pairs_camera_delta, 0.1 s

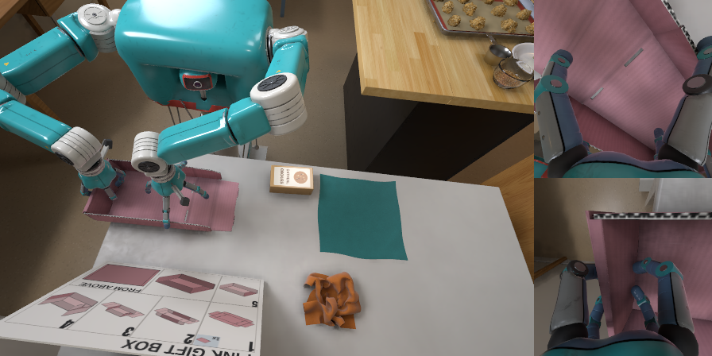R -466 30 752, -22 46 86, 63 74 -24, 39, tips 0 -26 121, 26 0 121, 0 26 121, -27 0 121. L -255 46 733, -4 46 88, -8 88 -47, 126, tips 0 98 106, 82 0 117, 0 -97 107, -82 0 117. Base. Camera 1488, 5 -46 -88

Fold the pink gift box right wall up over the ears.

R: position x=-1 y=+3 z=+7 rotation rx=+0.4 ry=-0.1 rz=+0.3 grip=-15 thumb thumb_x=+0 thumb_y=+7 thumb_z=-2 index index_x=-6 index_y=+0 index_z=-1 middle middle_x=+0 middle_y=-4 middle_z=+0 ring ring_x=+5 ring_y=+0 ring_z=-1 | L: position x=+0 y=+3 z=+5 rotation rx=-0.7 ry=+0.1 rz=-0.2 thumb thumb_x=+0 thumb_y=-3 thumb_z=+2 index index_x=-1 index_y=+0 index_z=+1 middle middle_x=+0 middle_y=+7 middle_z=+6 ring ring_x=+1 ring_y=+0 ring_z=+0 | base forward=+0 left=+0 turn_left=+0.0
